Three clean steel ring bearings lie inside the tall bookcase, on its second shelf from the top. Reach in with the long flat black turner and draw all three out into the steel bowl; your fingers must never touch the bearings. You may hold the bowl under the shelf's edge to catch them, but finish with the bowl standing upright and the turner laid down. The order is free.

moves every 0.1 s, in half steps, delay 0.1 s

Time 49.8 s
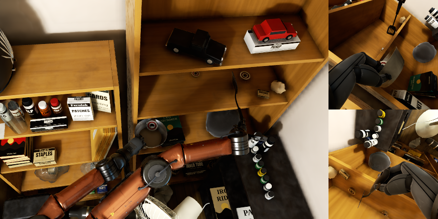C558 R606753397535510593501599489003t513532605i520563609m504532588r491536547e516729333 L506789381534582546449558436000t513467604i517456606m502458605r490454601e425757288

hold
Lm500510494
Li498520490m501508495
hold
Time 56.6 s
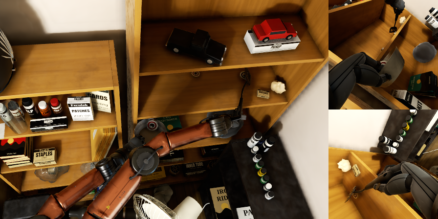C558 R605757413540508591544586474001t514532605i520563609m504529581r491536547e506735344 L506789382534582546449558436000t513467604i517457606m503458605r490454601e425756288

hold
R500498498498498500500
R500498496496496500500
R502498496494492501500m501498494
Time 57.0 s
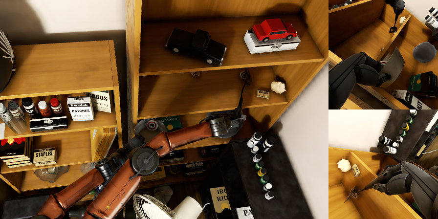C558 R605758413539509592544586473001t514532605i520563609m504529580r491536547e506735343 L506789382534582546449558436000t513467604i517457606m503458605r490454601e425756288

R501496494492488499500m501497493
R501496494492486497500m501496491
R500492496494484497500m501496491
R500492496494482497500m501496491
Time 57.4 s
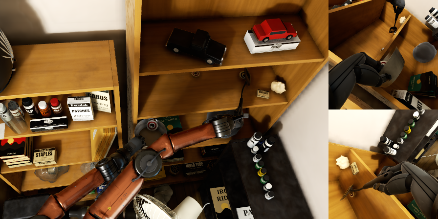C558 R605757413531514594548583472001t515532605i520563609m505527575r491536547e510735341 L506789382534582546449558436000t513467604i517457606m503458605r490454601e425756288

R500490496496482496500t501520492m500498492
R498490496496482496500
R495488494496480496500
R493488495496480496500
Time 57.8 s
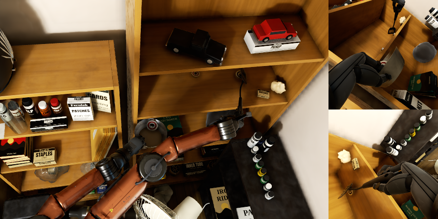C558 R604755412518517597554581476000t516531605i520563609m505527570r491536547e513735337 L506789382534582546449558436000t513467604i517457606m503458605r490454601e425756288

R491488491496480498500
R491490489496480500500
R491494487496480500500m500502507
R493496485498480500500m500505509
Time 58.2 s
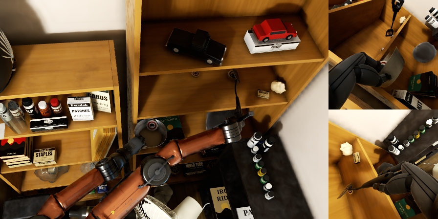C558 R602754410505520598557580481001t516531605i520563609m505527571r491536547e516734334 L506789382534582546449558436000t513467604i517457606m503458605r490454601e425756288

R493496485500482500500m500505510
R494498480500482500500m499506510
R492498481498482500500
R492498481498482500500m499501503
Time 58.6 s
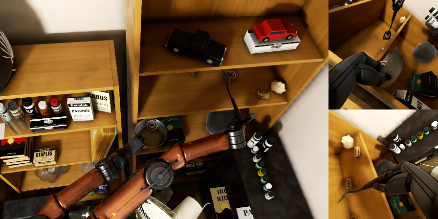C558 R601754407491520598559580489003t514532605i520563609m504532581r491536547e519734331 L506789382534582546449558436000t513467604i517457606m503458605r490454601e425756288

R492498479500484502500
R490498479500486504500 Li498520490m501508495
R486496477499486506500
R484496475495488513500
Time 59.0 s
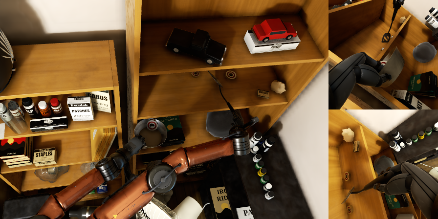C558 R598753402480520596558581496002t514532605i520563609m504531581r491536547e521733329 L506789382534582546449558436000t513467604i518457606m503458605r490454601e425756288

R481494474495492515500
R473496472495496515500
R463494473496500516500
R457494470494504517500
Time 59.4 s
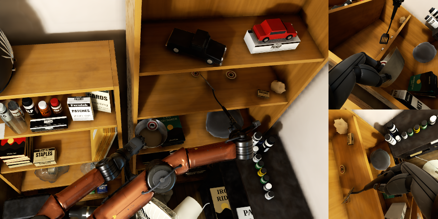C558 R592752397475520595548587495002t514532605i520563609m504531581r491536547e517728330 L506789382534582546449558436000t513467604i518457606m503458605r490454601e425756288

R453494468493506515500e445456529
R453496470495504515500
R457496472496500516500
R463496473493498515500
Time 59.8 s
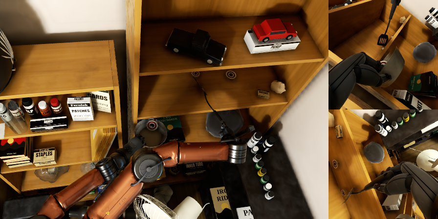C558 R582752390475520595537592490002t514532605i520563609m504531581r491536547e507719335 L506789382534582546449558436000t513467604i518457606m503458605r490454601e425756288

R463496473495498513500
R459496474497498508500
R455498474496498504500
R455498472498500502500
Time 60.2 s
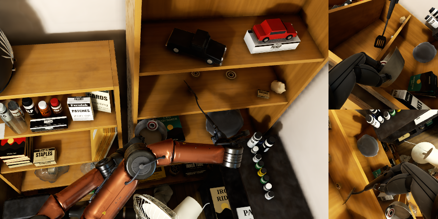C558 R574751385473521594531594488002t514532605i520563609m504531581r491536547e501712335 L506789382534582546449558436000t513467604i518457606m503458605r490454601e425756288

R455498472500500502500
R455498472
R462498476498498502500
R472500483
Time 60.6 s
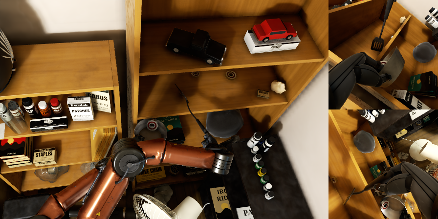C558 R564751379473521594530595488002t514532605i520563609m504531581r491536547e493704333 L506789382534582546449558436000t513467604i518457606m503458605r490454601e425756288

R481500490
R491498495
R498498496
hold
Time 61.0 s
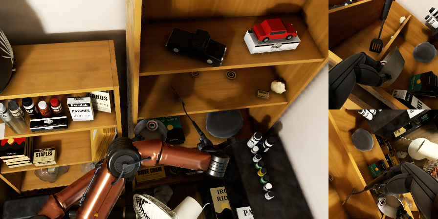C558 R562751378472521594530595488002t514532605i520563609m504531581r491536547e491702332 L506789382534582546449558436000t513467604i518457606m503458605r490454601e425756288

hold
R500496500500504502500
R500494502503508506500
R500492502505514510500
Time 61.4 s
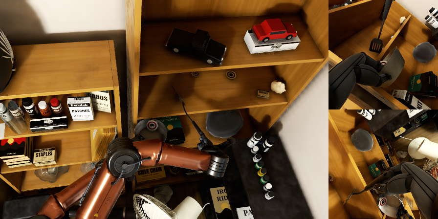C558 R562751378475520595528595488002t514532605i519563609m504531581r491536547e490702332 L506789382534582546449558436000t513467604i518457606m503458605r490454601e425756288

R502490504507520515500
R505488506510526519500m500499499
R505488508512528521500
R509488513510528519500
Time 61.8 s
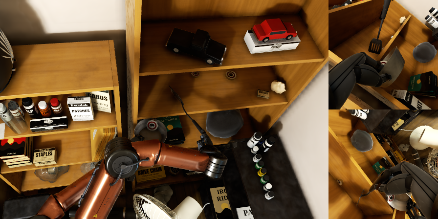C558 R563748380490511599513599491002t513532605i520563609m504531581r491536547e489700331 L506789382534582546449558436000t513467604i518457606m503458605r490454601e425756288

R516490523507524513500m500499499
R525494534507518507500t505519492 L500498500
R534500543504514502500
R539500549504512498500
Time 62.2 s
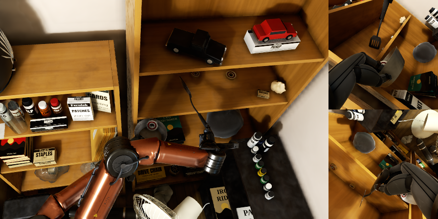C558 R569747387504506600505600493002t513532605i520563609m504531580r491536547e490703334 L506789382534582546449558436000t513467604i518457606m503458605r490454601e425756288

R539502553504512498500
R539502553504512498500
R539502551504512498500
R539500551504510498500
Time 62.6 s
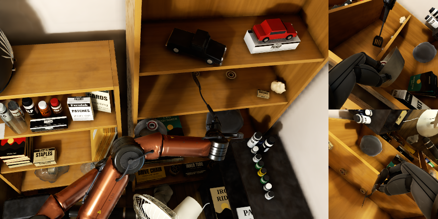C558 R579748399513504599507600495002t513532605i520563609m504531580r491536547e495711338 L506789382534582546449558436000t513467604i518457606m503458605r490454601e425756288

R537502549502508496500
R530504541501506492500
R521504534501502486500
R510504525498496480500
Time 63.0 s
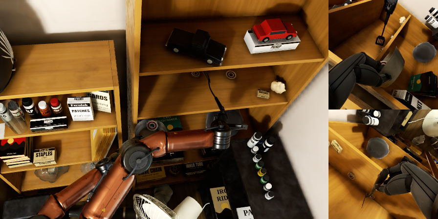C558 R585749408517503598512599495002t513532605i520563609m504531580r491536547e500719341 L506789382534582546449558436000t513467604i518457606m503458605r490454601e425756288

R505506516496490478500
R501504512496486478500
R499502508494484480500
R497498506492480483500
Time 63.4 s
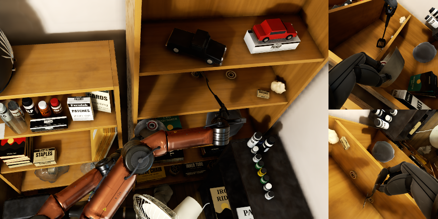C558 R586751412508505600529596492002t513532605i520563609m504531580r491536547e501722341 L506789382534582546449558436000t513467604i518457606m503458605r490454601e425756288

R494494503491478485500
R494494501489476487500
R492492501489476487500
R492492501489478487500
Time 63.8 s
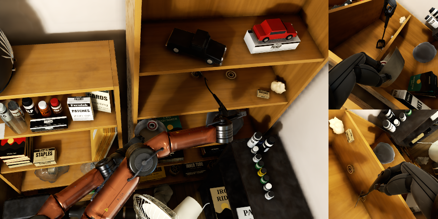C558 R584750412492514599540591491002t513532605i520563609m504531580r491536547e505724340 L506789381534582546449558436000t513467604i518457606m503458605r490454601e425756288

R494492501491480489500
R496494500493484493500
R498496500496490496500
R498498500498496498500
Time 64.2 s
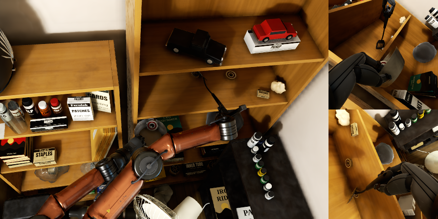C558 R583749413481520596547588491002t514532605i520563609m504530580r491536547e509727338 L506789381534582546449558436000t513467604i518457606m503458605r490454601e425756288

Rm500499499
R498496498m500498497
Rm500498496
Rm500497496
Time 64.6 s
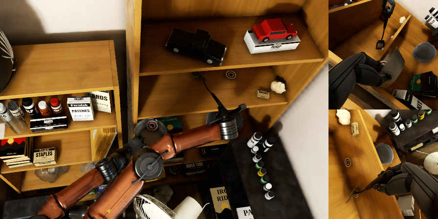C558 R583749413481520596547588491002t514532605i520563609m504530579r491536547e509726338 L506789382534582546449558436000t513467604i518457606m503458605r490454601e425756288

Rm501498496
R498498498498498500500
R496498498496496500500
R495498494496492500500
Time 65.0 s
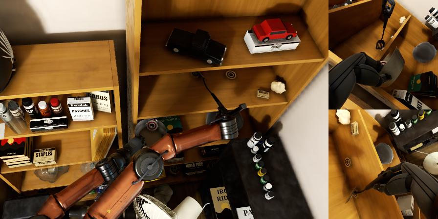C558 R582749413480522596547588490001t514532605i520563609m504529577r491536547e510727337 L506789382534582546449558436000t513467604i518457606m503458605r490454601e425756288

R493496493496490498500
R491496491498488498500
R489496487498486500500
R489498485500486500500
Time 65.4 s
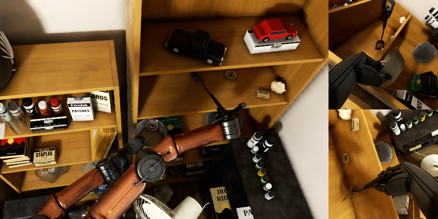C558 R581749411472524593548587492001t515532605i520563609m505529577r491536547e512727336 L506789382534582546449558436000t513467604i518457606m503458605r490454601e425756288

R491498485500486500500
R489498485500486502500
R490498483500486500500
R492498481500486500500
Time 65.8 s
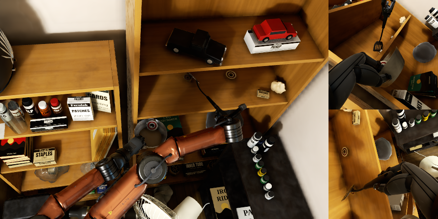C558 R578749408463524590549587497001t515532605i520563609m505528577r491536547e512726335 L506789382534582546449558436000t513467604i518457606m503458605r490454601e425756288

R494498480500486500500
R494500478500486502500
R492500479498486502500
R492498477496486504500
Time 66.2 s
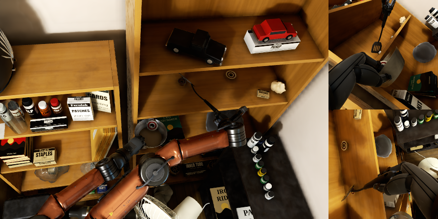C558 R577749404454524586548588501001t515532605i520563609m505528576r491536547e515726333 L506789382534582546449558436000t513467604i518457606m503458605r490454601e425756288

R490496475496488504500
R489496473496490504500m500499498
R488496475497490506500m501498496
R490498475497490506500
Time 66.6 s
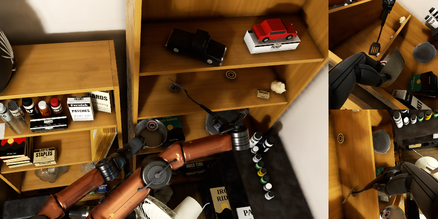C558 R574748398447524581545590503001t515532605i520563609m505528576r491536547e516726331 L506789381534582546449558436000t513467604i518457606m503458605r490454601e425756288

R492498475496490504500m501498495
R492498475494492505500
R489498473494490505500m501498495
R490498475496490504500
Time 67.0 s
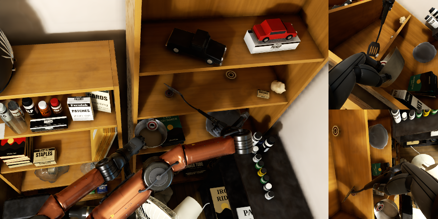C558 R572748393441525576541591502001t515532605i520563609m505528574r491536547e517725329 L506789381534582546449558436000t513467604i518457606m503458605r490454601e425756288

R492498477498490502500
R494498476500490502500
R494498478500488500500
R496498484500490500500
